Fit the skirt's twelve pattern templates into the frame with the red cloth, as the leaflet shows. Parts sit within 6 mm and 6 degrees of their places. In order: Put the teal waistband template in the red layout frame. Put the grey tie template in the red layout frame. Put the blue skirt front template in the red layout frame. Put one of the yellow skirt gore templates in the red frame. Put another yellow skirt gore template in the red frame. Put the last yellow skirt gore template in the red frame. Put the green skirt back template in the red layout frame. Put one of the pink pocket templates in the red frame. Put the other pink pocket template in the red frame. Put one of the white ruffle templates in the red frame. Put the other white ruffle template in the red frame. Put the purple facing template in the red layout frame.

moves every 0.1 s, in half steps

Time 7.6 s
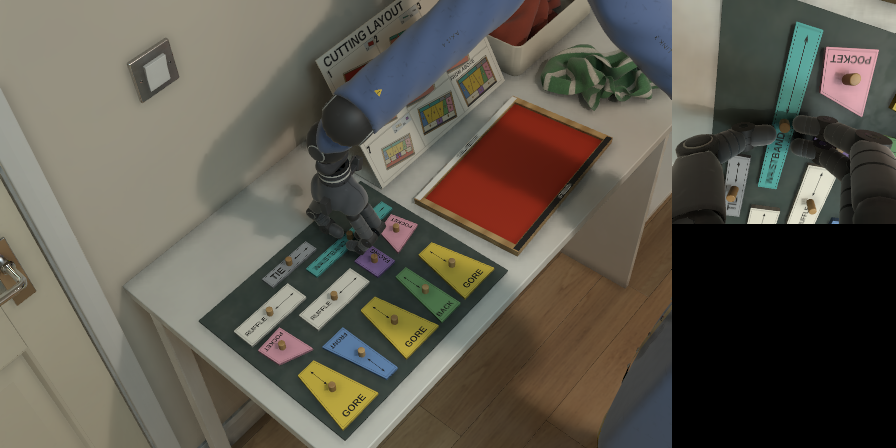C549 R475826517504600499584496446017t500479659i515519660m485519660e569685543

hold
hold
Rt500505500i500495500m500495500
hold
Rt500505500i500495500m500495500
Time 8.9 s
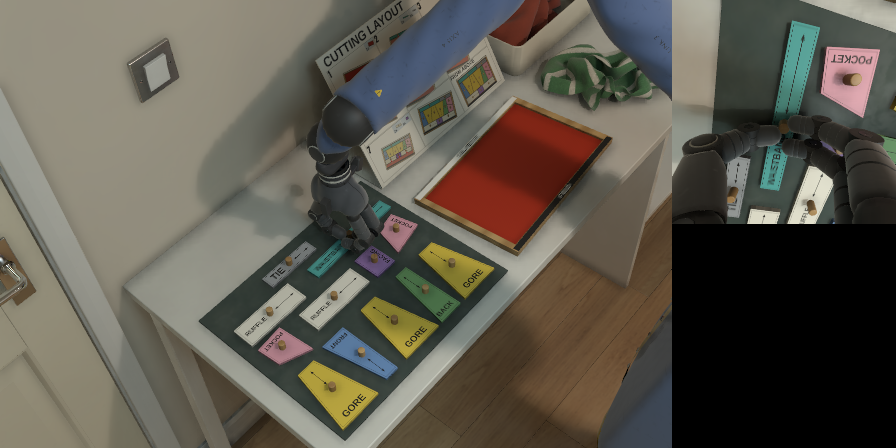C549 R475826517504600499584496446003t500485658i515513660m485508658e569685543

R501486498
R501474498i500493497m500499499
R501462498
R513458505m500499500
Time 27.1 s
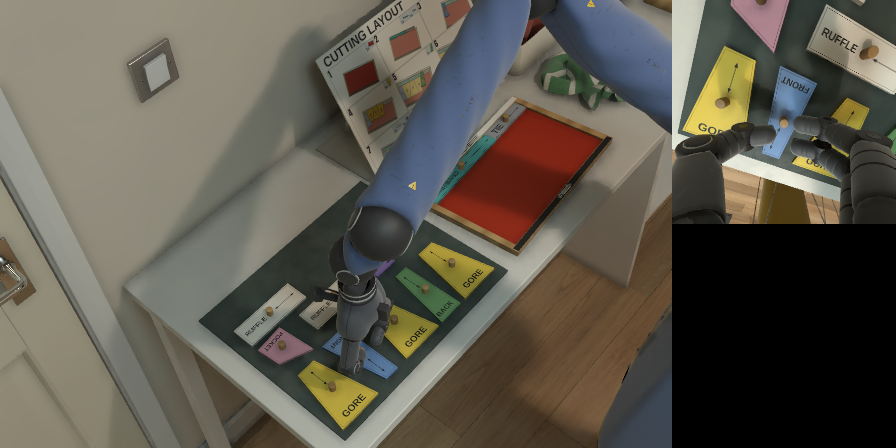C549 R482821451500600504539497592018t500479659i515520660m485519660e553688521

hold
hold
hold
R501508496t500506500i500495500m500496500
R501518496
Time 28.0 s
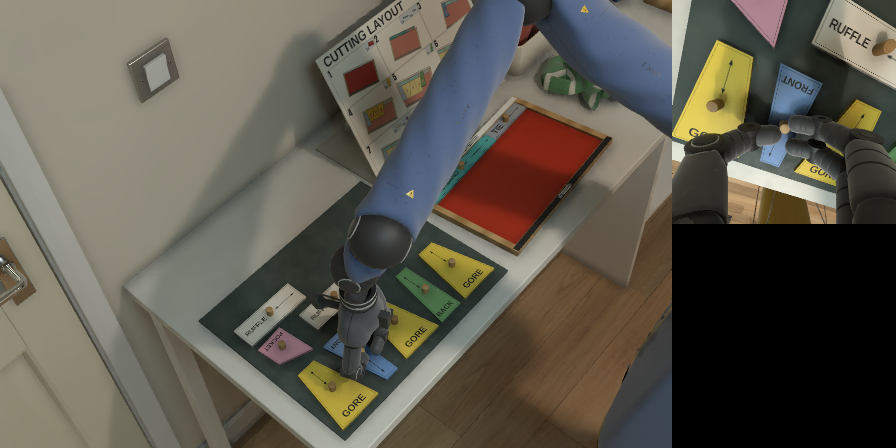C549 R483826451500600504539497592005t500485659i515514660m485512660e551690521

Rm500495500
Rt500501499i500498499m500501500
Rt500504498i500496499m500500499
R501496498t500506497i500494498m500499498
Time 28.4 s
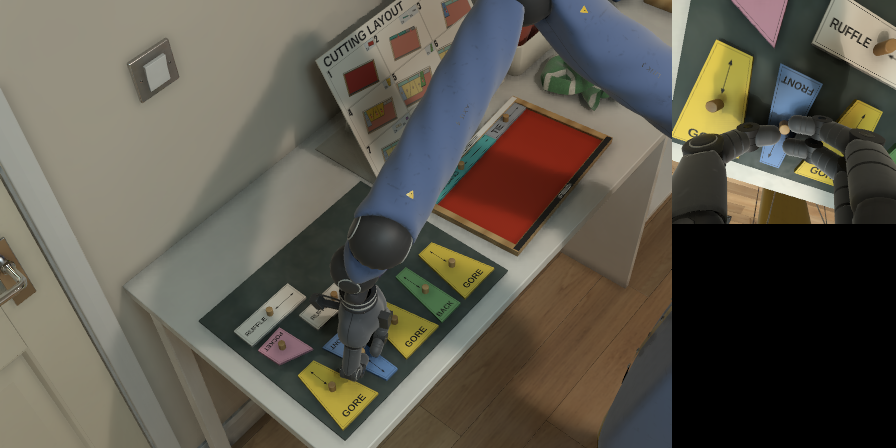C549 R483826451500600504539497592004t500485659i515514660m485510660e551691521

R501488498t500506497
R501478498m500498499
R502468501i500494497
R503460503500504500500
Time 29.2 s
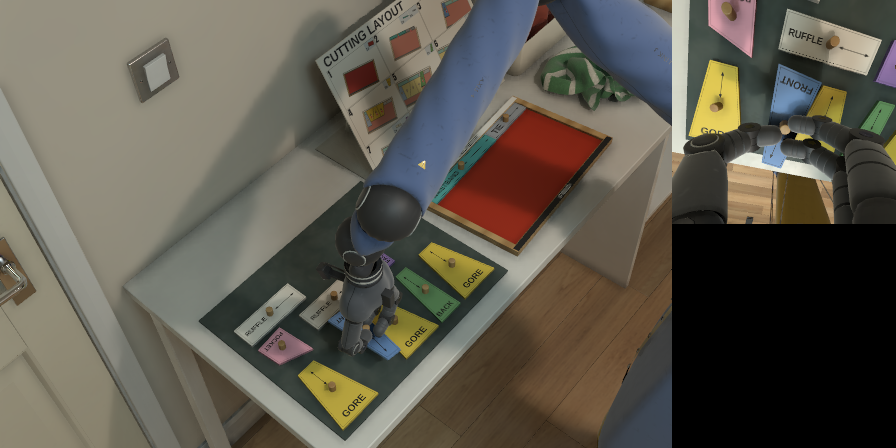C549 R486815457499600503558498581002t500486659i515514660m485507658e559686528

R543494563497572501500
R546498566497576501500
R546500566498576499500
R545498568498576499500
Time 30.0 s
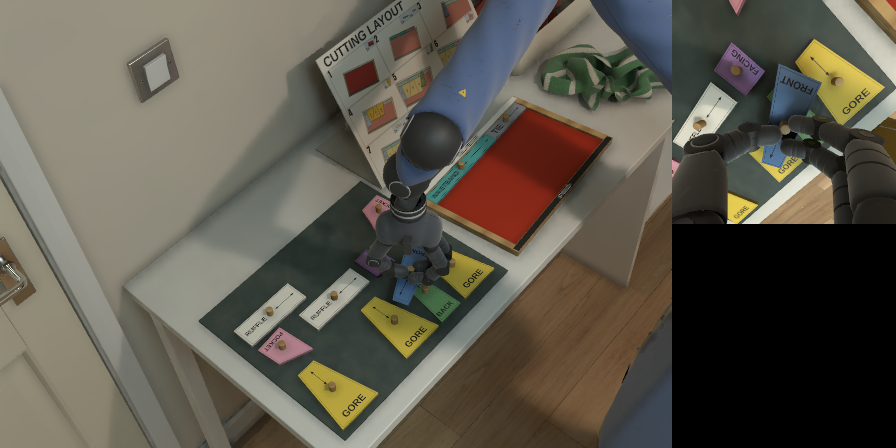C549 R505814486499600500598501482002t500486659i515514660m485507658e578695562

R544498566499576497500e555524563
R544498566499576497500e558522562
R544498566499576497500e567494544
R545500564499574497500e570484535
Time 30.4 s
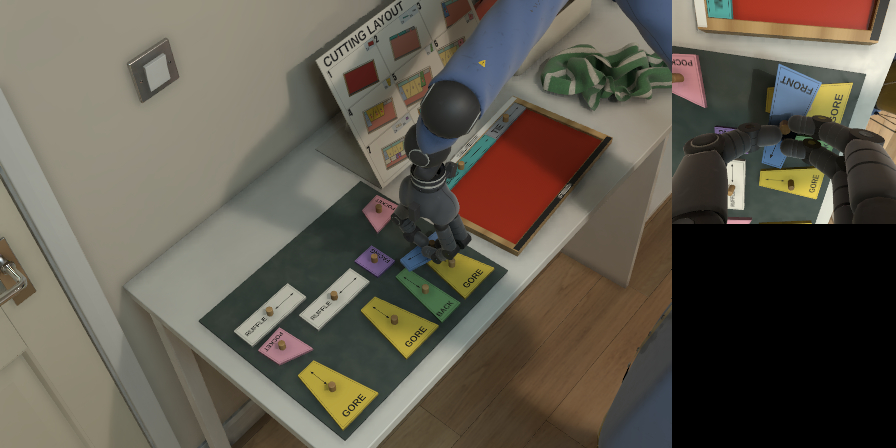C549 R515814501500600498573499431002t500486659i515514660m485507658e592697575

R543496563499576497500e570500541
R544498566499576497500e568518551
R544500566499574497500e567524551
R543500563499572497500e566524546
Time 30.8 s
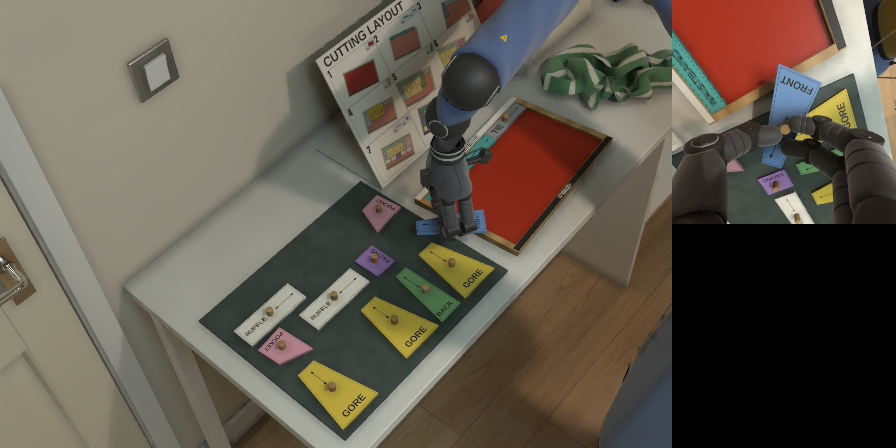C549 R524814516500600497525497403002t500486659i515514660m485507658e607699584

R538498557499566497500e563502526
R535498549500560496500e561484514
R528502540500552496500e548494514
R522506534499540497500e536510518
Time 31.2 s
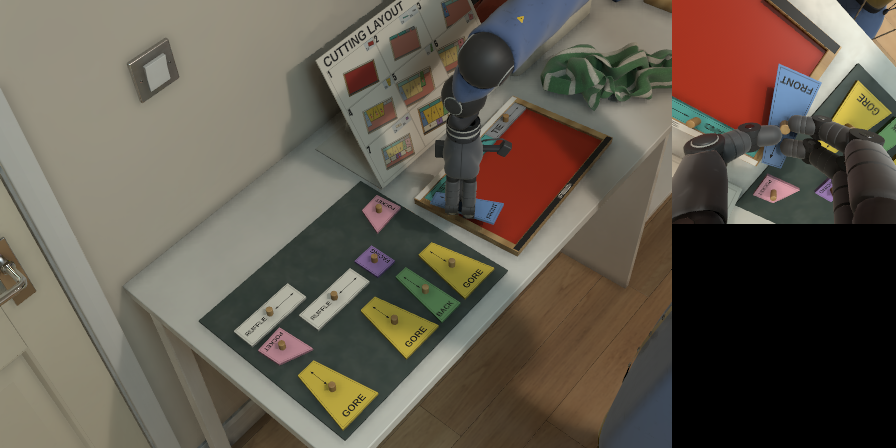C549 R531815527500600496480496402002t500486659i515514660m485507658e620698589

R516510525501528498500
R511510515501518498500
R507508505501510498500
R502504501
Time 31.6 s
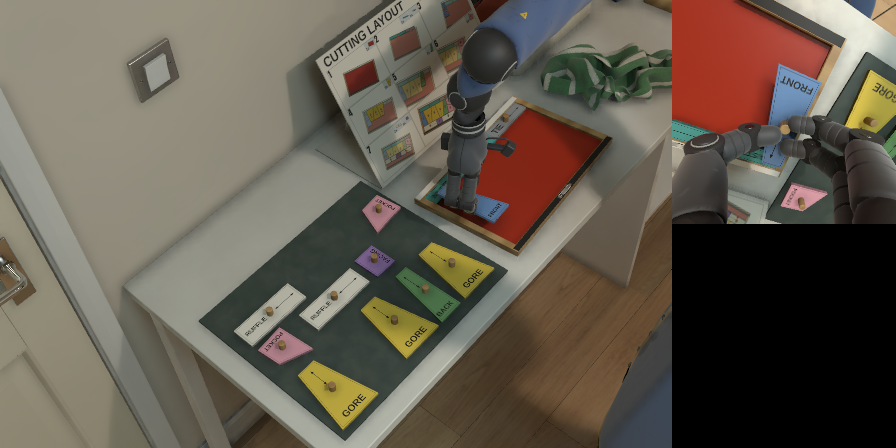C549 R534817532501600495464496407002t500486659i515514660m485507658e623700592

R501502498502502501500
hold
Rt500505498i500493497
R501496498
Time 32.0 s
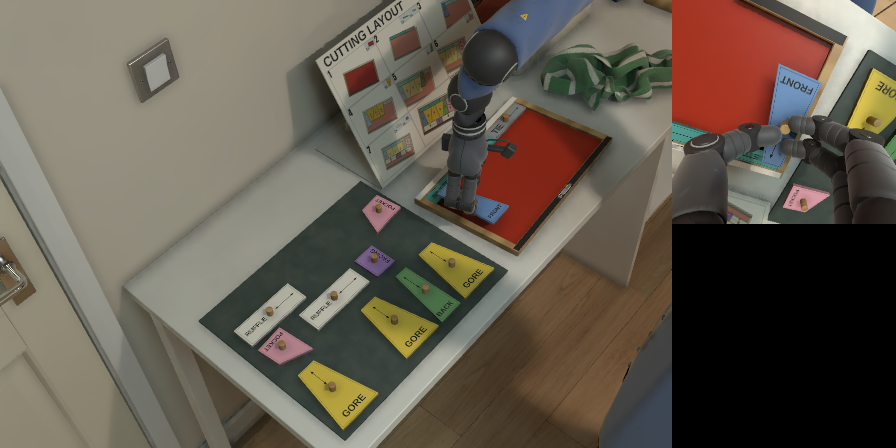C549 R534818532500600496464496407002t500486659i515514660m485507658e623701592

hold
hold
hold
R499496497
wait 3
R501512496501498498500
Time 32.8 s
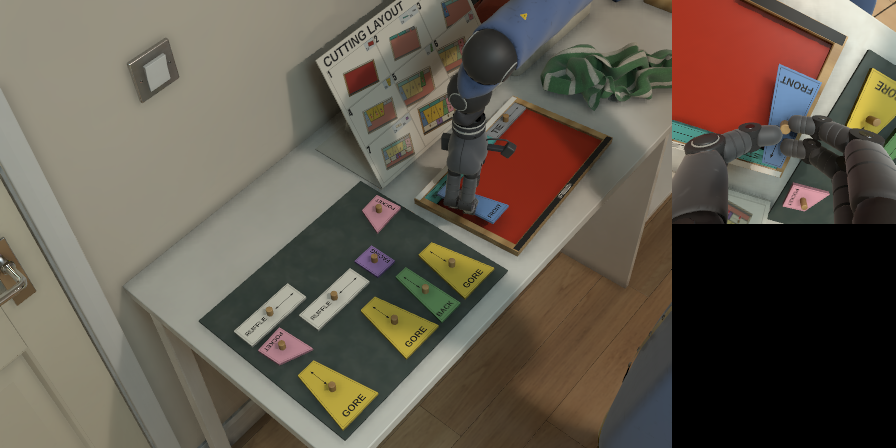C549 R534818532500600496464496407001t500486659i515514661m485507658e623700592

R502524494
R501526496
R501520498
R499512497
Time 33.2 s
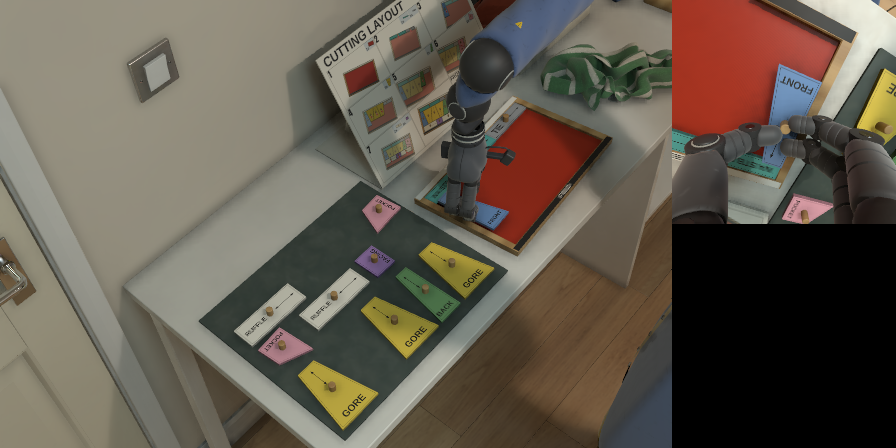C549 R534823532501600496464497407001t500486659i515514661m485507658e621704593

R497506497
R495502496
hold
R497500497
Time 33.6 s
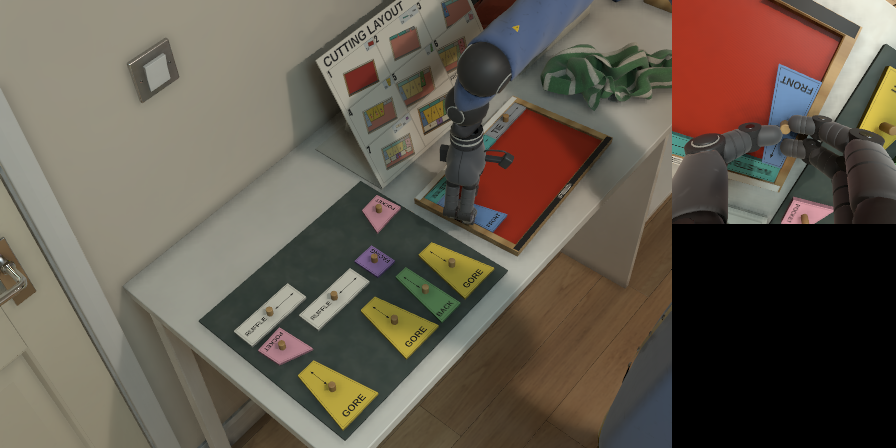C549 R533824531501600496464497407001t500486659i515514661m485507658e619704593

R499500497
R499500497
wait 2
R499500497t500504498i500494497
Rt500501499i500498499
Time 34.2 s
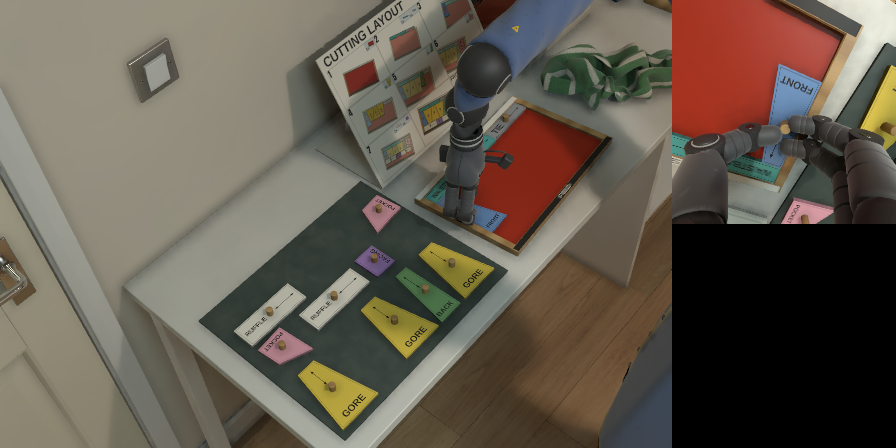C549 R533825532501600496464497407002t500486659i515514661m485507658e619705593

Rt500499500i500501500m500501500
Rt500498500i500502500m500502500
R501494498t500496500i500504500m500504500
R501484498t500495500i500505500m500505500
R501474496t500495500i500505500m500509501e508486495
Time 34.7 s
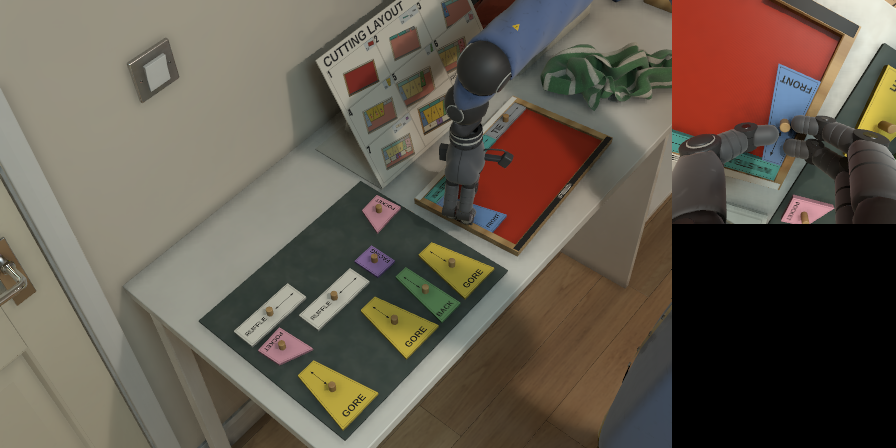C549 R533823532501600496464496407011t500481659i515519661m485511658e620704593

R500468494i500502500m500508502e507482492
R494466481m500506502e496480488
R487470465
R477480436m500502501
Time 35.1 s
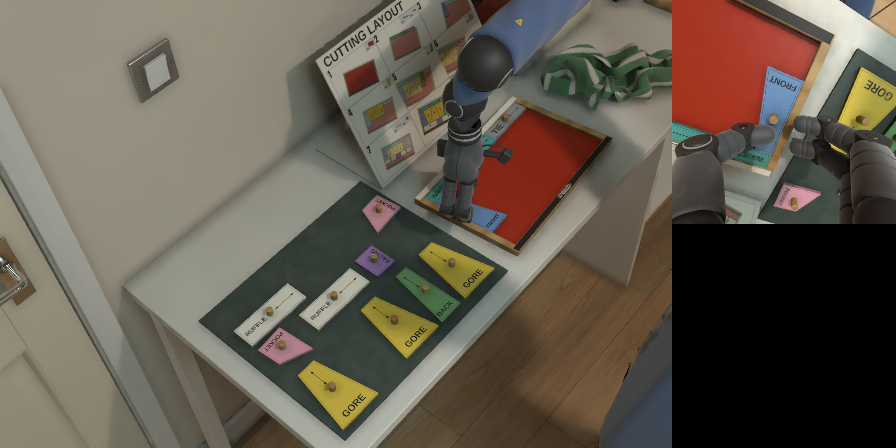C549 R531817526501600496464497407018t500479659i515520661m485518660e619699590

R468490409500502500500
R464502397m500501500e419496461
R466510402e423498460
R473514419499500502500
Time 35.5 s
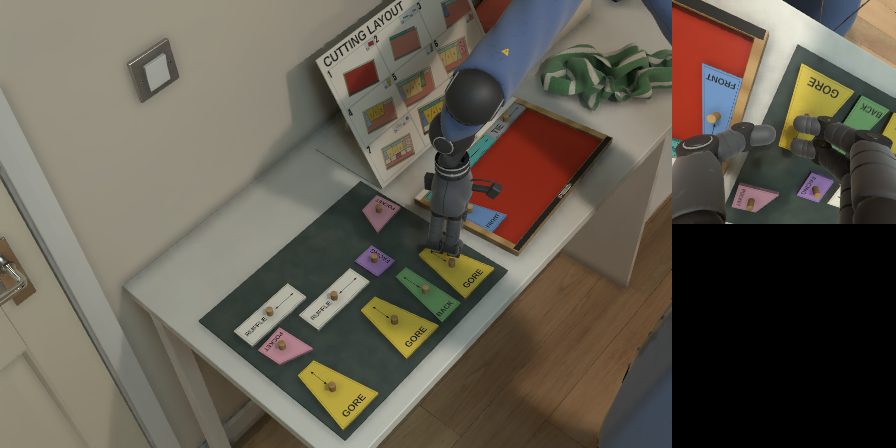C549 R524818506501600497464497407018t500479659i515520661m485519660e602697581

R479512441
R489510466
R496508483
hold
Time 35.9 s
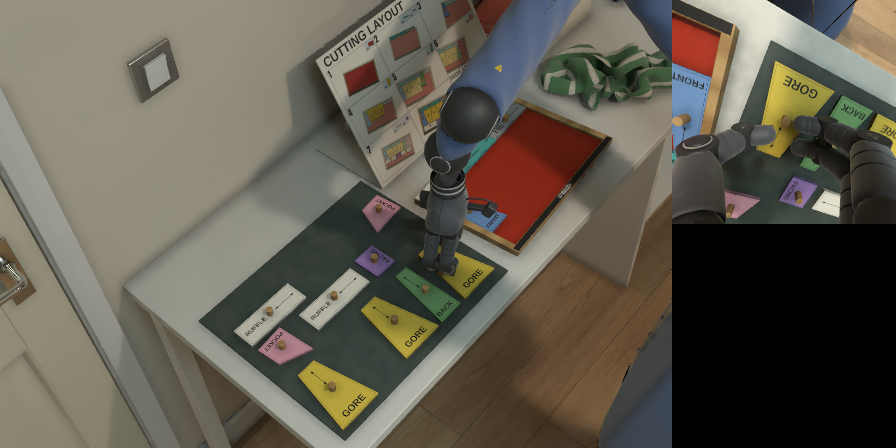C549 R522821499501600496463497407018t500479659i515520661m485519660e594699577

hold
hold
R499508497t500506499i500494499m500495500
R499520497
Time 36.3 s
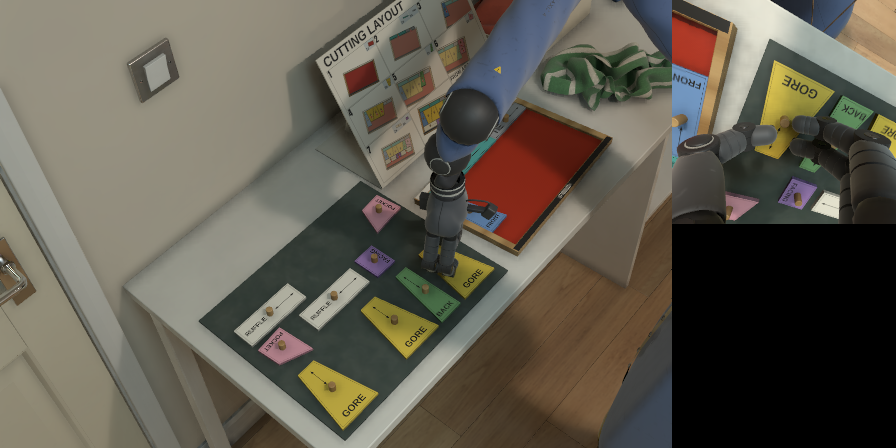C549 R522822499501600496464496407013t500482659i515517660m485517660e594700578

R499522497t500505500i500494500m500495500
R500516496t500503500i500495500m500495500
R501508496t500503500i500501500m500495500
R501502498t500498500i500501500m500495500
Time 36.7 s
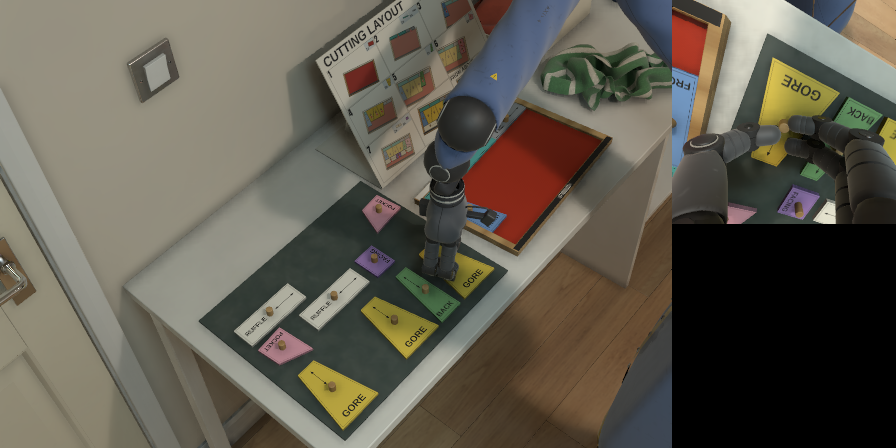C549 R522825499501600496464496407005t500485659i515514660m485511660e592702578

Rm500495500
Rt500501499i500496499m500500499
Rt500505498i500495498m500499498
Rt500507497i500494498m500498498
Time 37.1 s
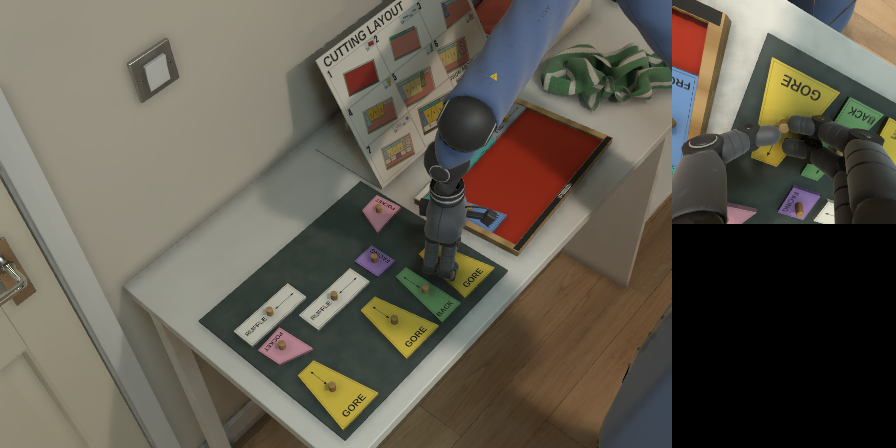C549 R522825499501600496464496407003t500485658i515513660m485508659e592703578

R501490498
R501478498e510486497
R501466498i500493497e514478497
R501460498500496500500t500505497e516478497
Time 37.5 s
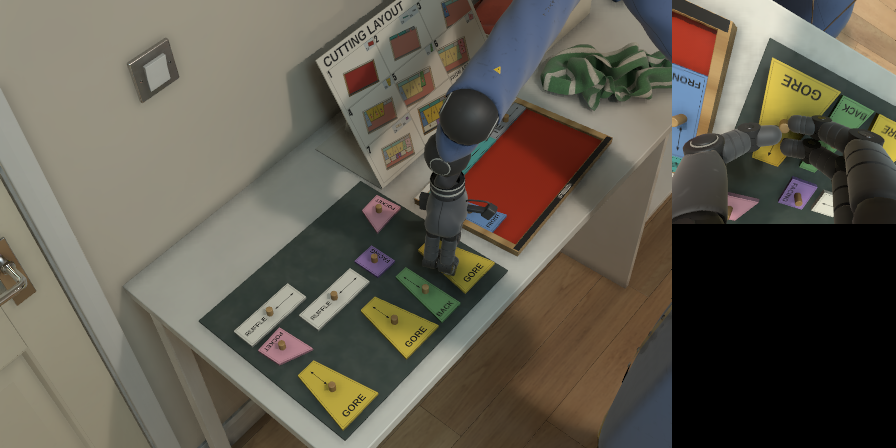C549 R522820499500600496464496407002t500486659i515513660m485506658e594699578

R505460504500484500500m500499500e522478498
R508462512502470501500
R514472520502450501500
R518486526501434503500
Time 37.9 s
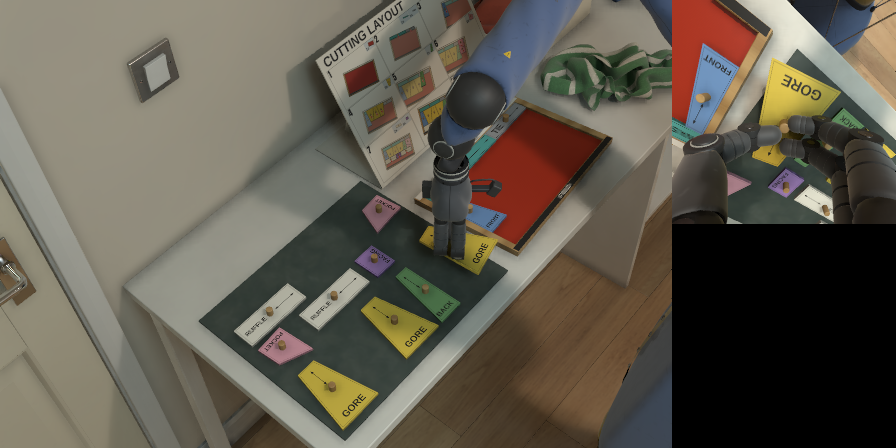C549 R524814503500600497492497400001t500486659i515513660m485506658e599694577

R520496531501428503500e534488511
R520498531502426501500e533484508
R520496531504422501500e531488507
R520498531504422501500e533490508
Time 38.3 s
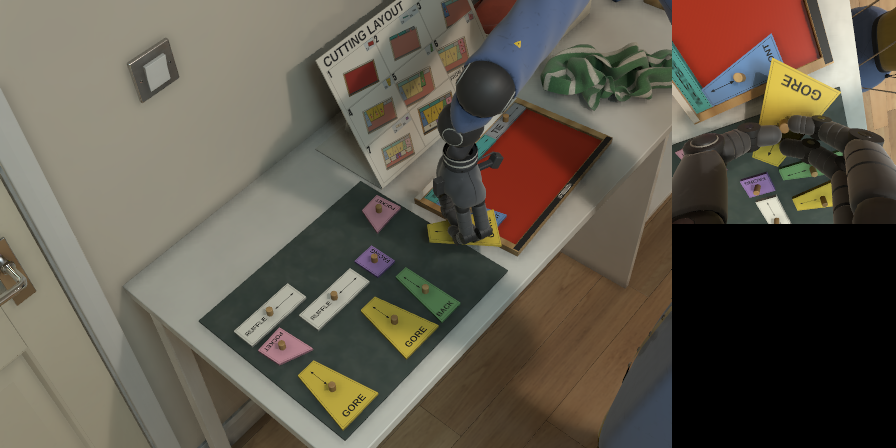C549 R528814510500600498547498412001t500486659i515513660m485506658e606691579

R522498534502422501500e535490509
R522498534502422501500e535492509
R520496531504422501500e533492508
R520498531504422500500e531492507
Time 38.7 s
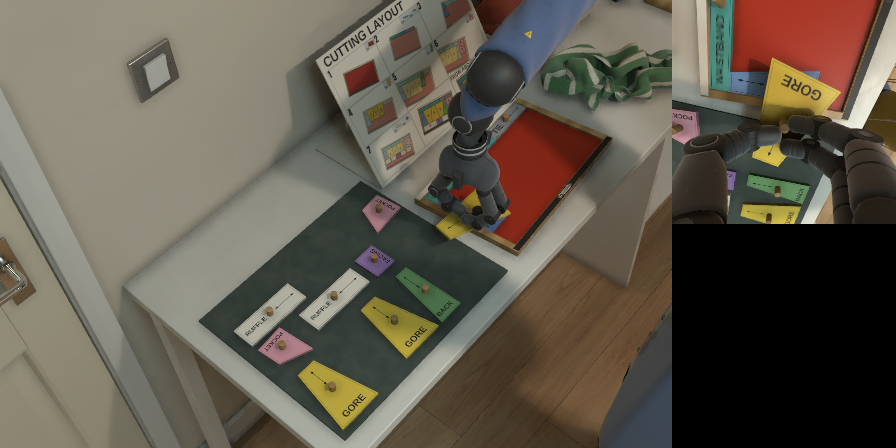C549 R533814518500600500588500452001t500486659i515513660m485506658e614689581

R520498531503424499500e531492507
R520498531503422499500e533492508
R522496532503422499500e535494509
R522498532503422499500e533496508
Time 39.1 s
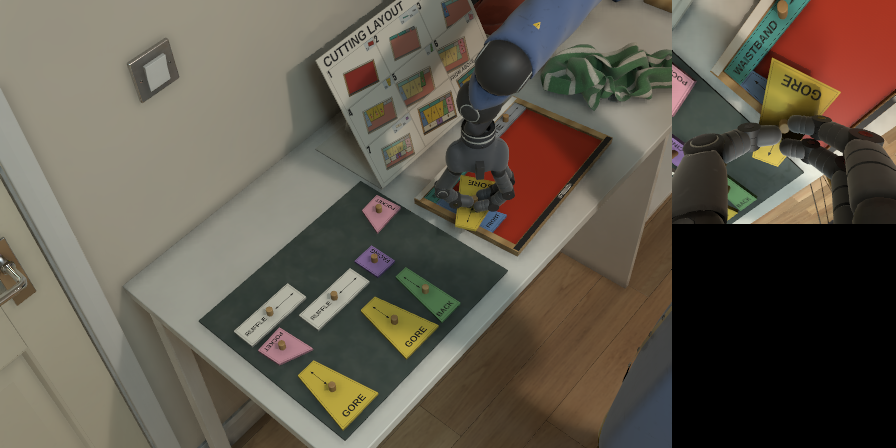C549 R537814526500600501600500508001t500486659i515513660m485506658e621687582

R522498532503422499500e534494506
R520496531503422499500e534494506
R520498531503424499500e532496506
R519498530503428497500e529496507
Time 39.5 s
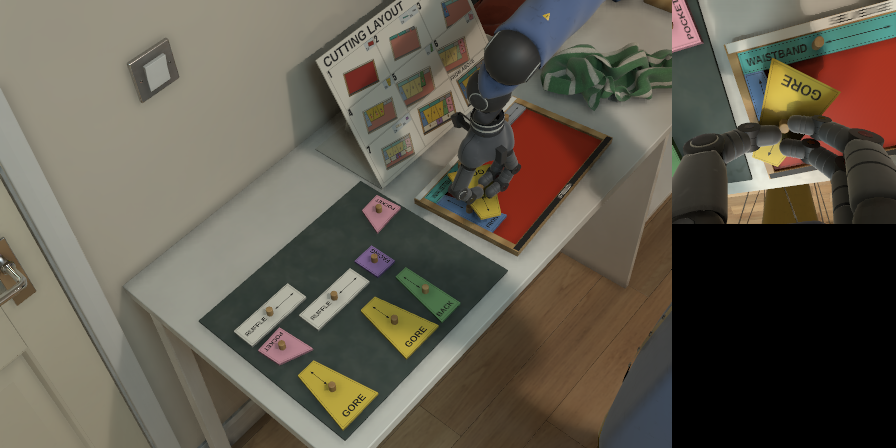C549 R542814533500600502579499561001t500486659i515513660m485506658e628685583

R517498528503432497500e528498506
R515498523503438499500e526498505
R514504520503450499500e521500506
R511506515503460499500
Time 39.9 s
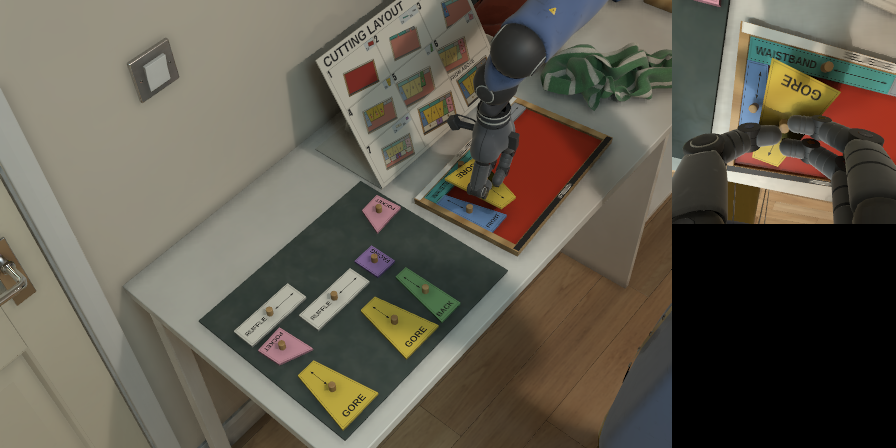C549 R545815539500600504547497588001t500486659i515513660m485506658e634684584

R509508510503470499500
R506510507503480499500
R503508503501490498500
R500504500500496500500
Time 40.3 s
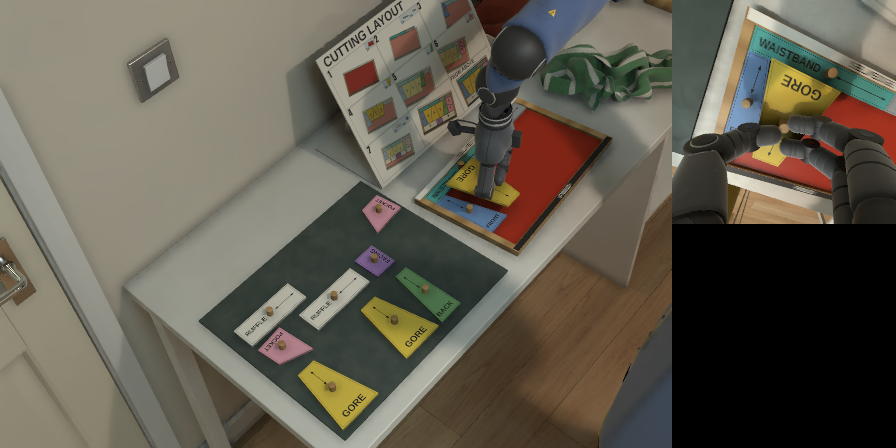C549 R546817541500600504535496594001t500486659i515513660m485506658e634685585

R501500498500498500500
hold
hold
R500498496
hold
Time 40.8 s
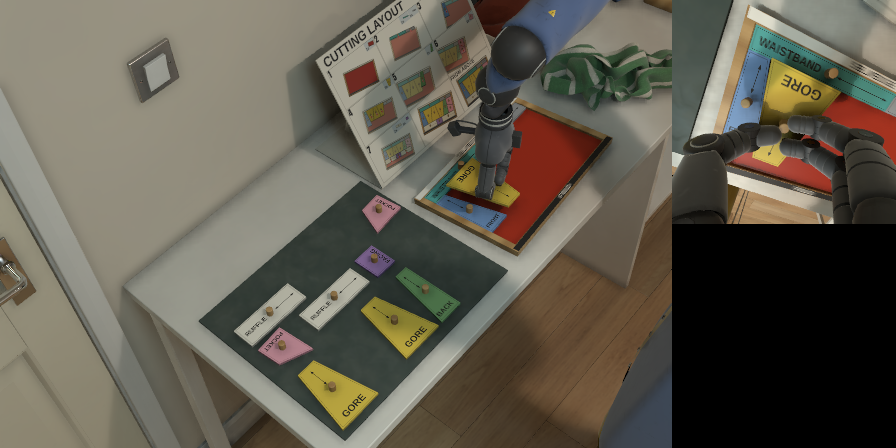C549 R546818541500600504534496594001t500486659i515513660m485506658e634686585

hold
R501510498497496501500
R503524499495494502500
R502526501495496502500
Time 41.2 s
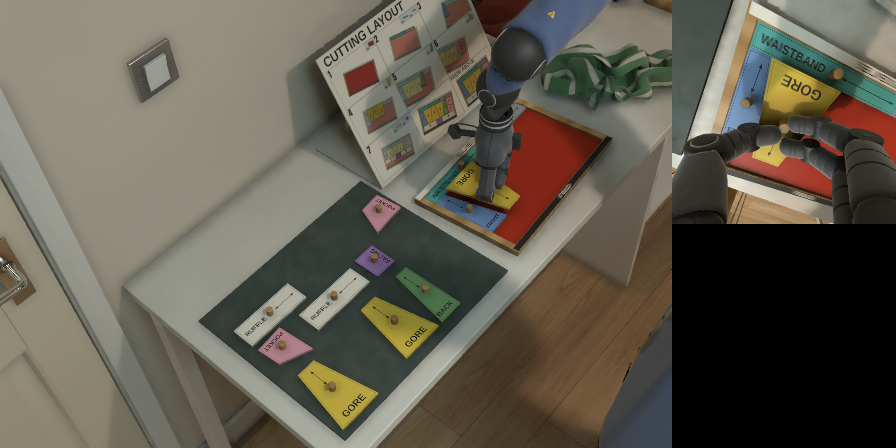C549 R546820541500600502532498595001t500486659i515513660m485506658e634688587

R500520500
R497512497
R498506495
R497502497
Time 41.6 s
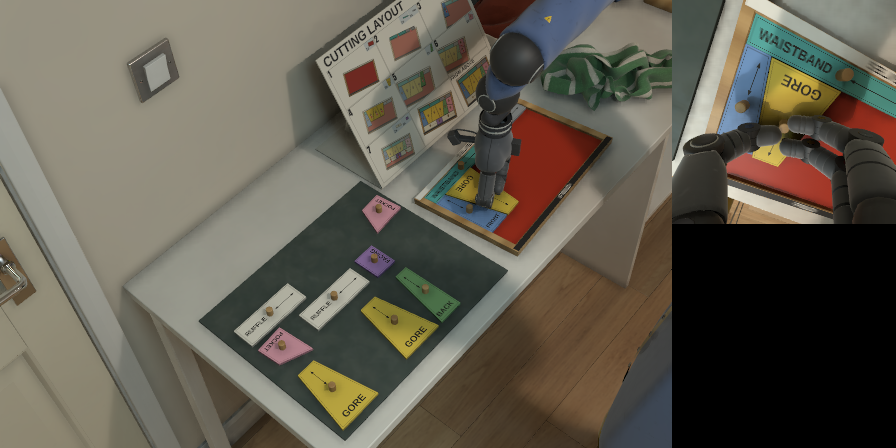C549 R546824541499600501531499595001t500486659i515513660m485506658e634691588

R497500497
R497500497
R499500497e496498499
Re498498499
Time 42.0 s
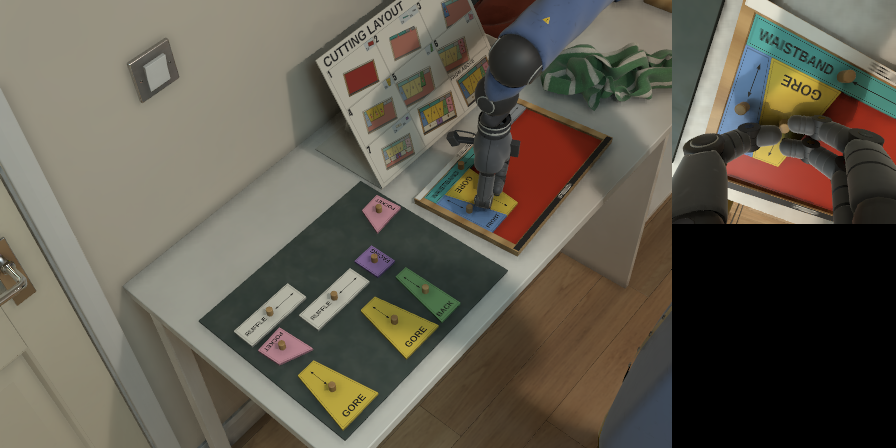C549 R545825541499600501532499595001t500486658i515514660m485506658e633691588

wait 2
R499500497t500504498i500495498
Rt500501499i500498499
Rt500499500i500501500m500501500
Rt500497500i500502500m500502500
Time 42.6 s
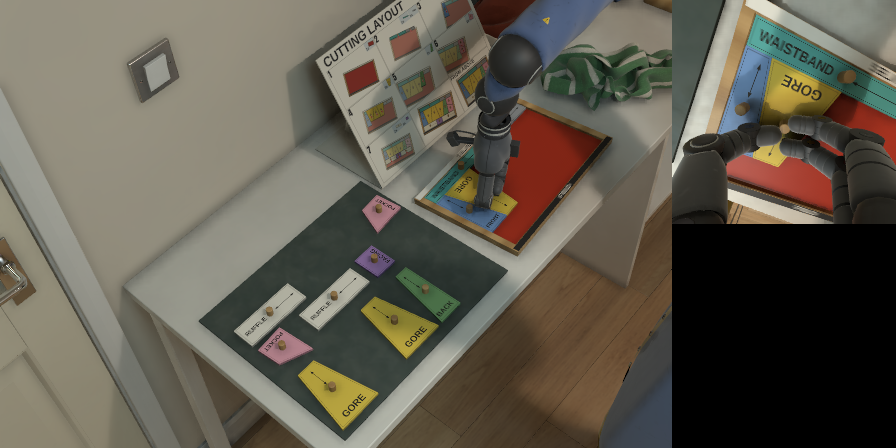C549 R545825541499600501531499595002t500486658i515514660m485506658e633690588

R501494498t500496500i500503500m500504500
R501484496t500495500i500504500m500505500
R501474496t500496500i500505500m500511501
R498468495i500503500
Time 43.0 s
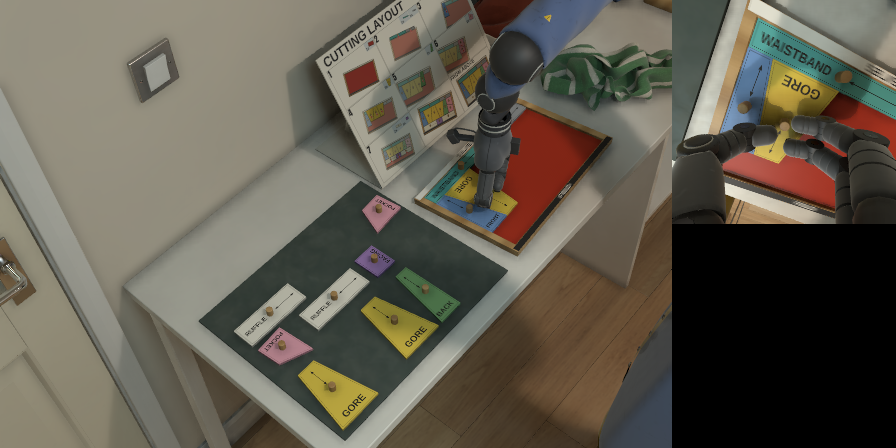C549 R545822541499600501531499595012t500480658i515518660m485512658e634689587

R489466483m500507501
R478470466m500503501
R458480435503500499500e439478469
R440488409m500501501e406478454
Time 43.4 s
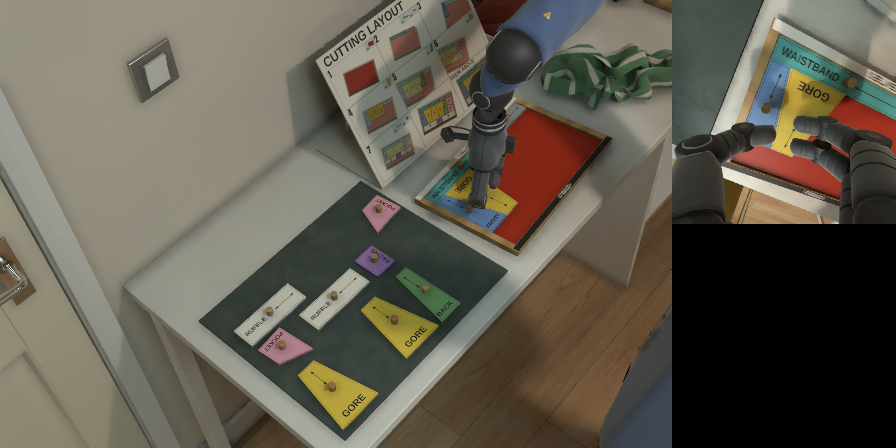C549 R541817533499600502531499595018t500479658i515520661m485519660e628685583

R426494389e389484448
R423496381e383492441
R423498380e383496437
R421498379501500503500e387500432
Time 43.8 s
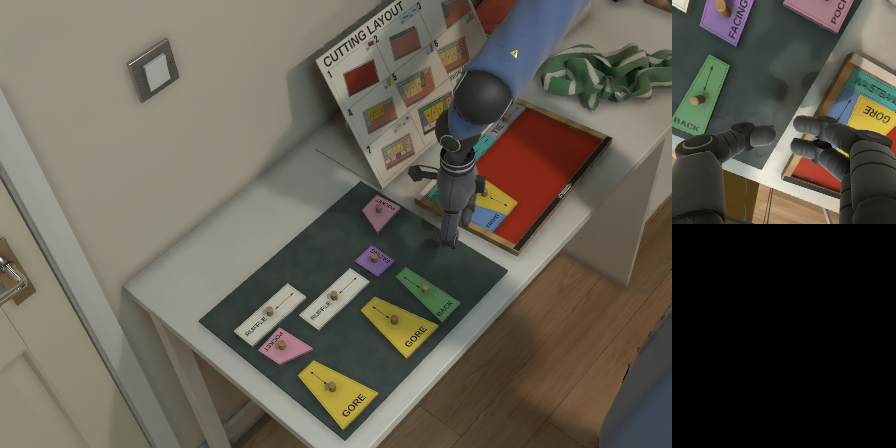C549 R524816509500600503531497595018t500479658i515520661m485519660e602681569

R423498381501500503500e393502428
R426498385e400506424
R429498392e411508428
R438500404
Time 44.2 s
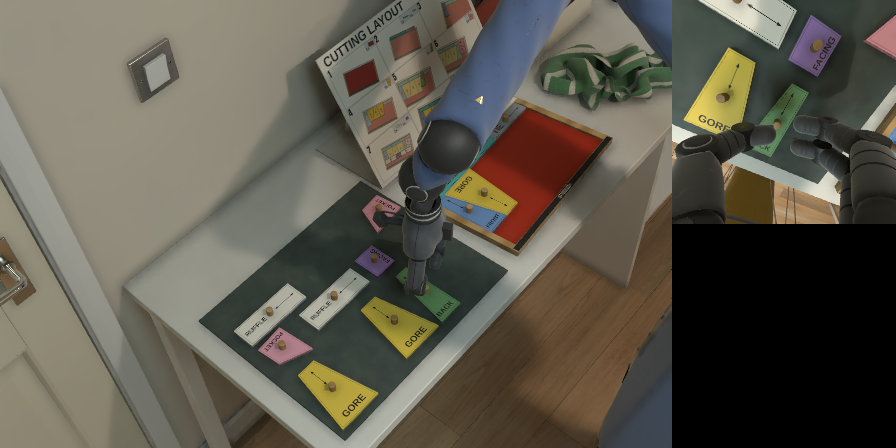C549 R508816484500600504531496595018t500479658i515520661m485519660e580681551

R448504421499500502500
R459510438
R471514453
R480514467
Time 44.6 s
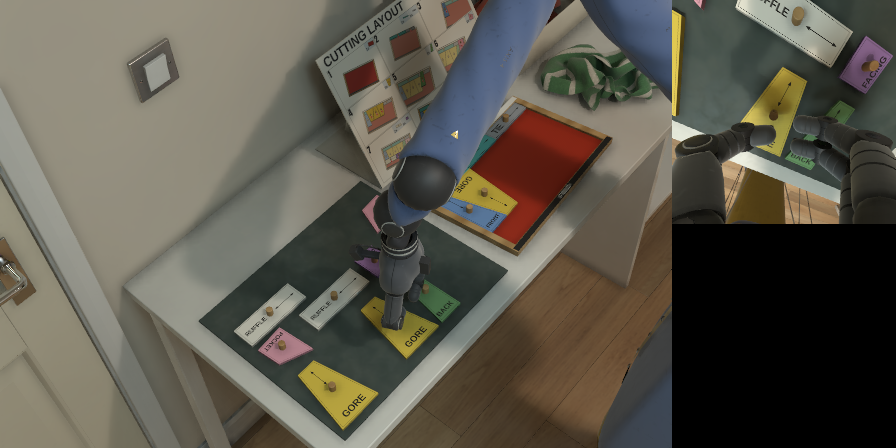C549 R499819470500600504532497595018t500479658i515520661m485519660e568684540

R489512483
R495508492
hold
hold
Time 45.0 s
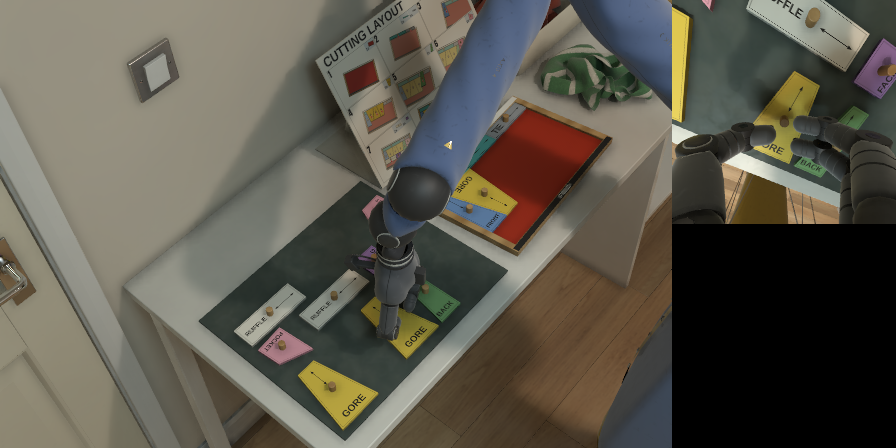C549 R497821467499600503531497595018t500479658i515520661m485519660e565686539

hold
hold
hold
R501500498
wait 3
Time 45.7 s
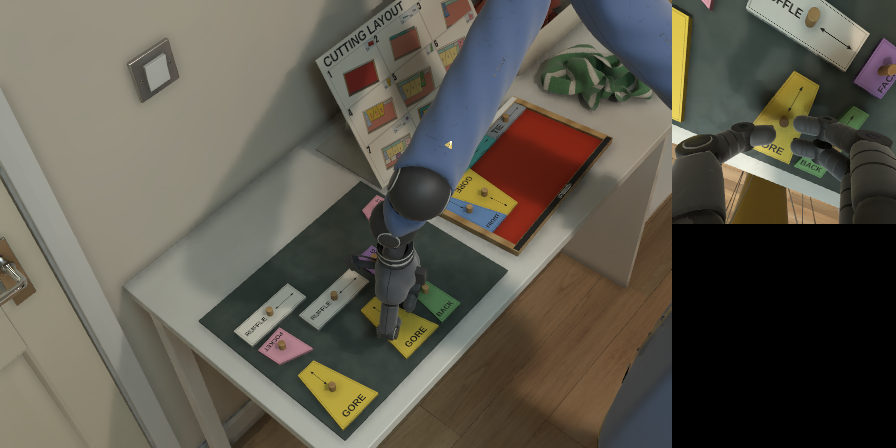C549 R498821467499600503531497595018t500479658i515520661m485519660e565686539

R501508496t500505500i500494500m500495500
R501520496
R501522496i500494500m500495500
R501518498t500503500i500494499m500495500
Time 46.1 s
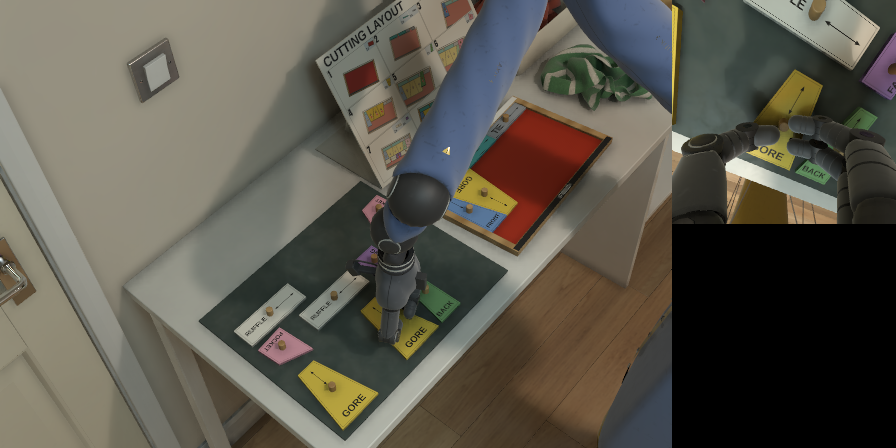C549 R498825467499600503531497595008t500484658i515514661m485514660e564688539

R501508498t500503500i500499499m500495500
Rt500498500m500495500
Rt500499500i500499500m500498500
Rt500501499i500497499m500500499
